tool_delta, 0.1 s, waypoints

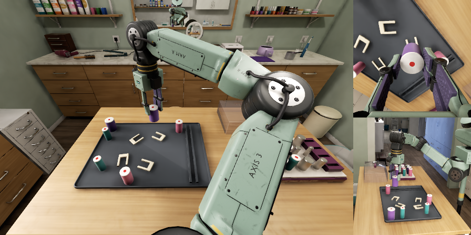R -92 308 443, 0 100 1, 70 -1 72, 38. Base. Camera 473, 0 63 78, 100 0 0

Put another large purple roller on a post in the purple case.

R462521500501499500490 B500500500
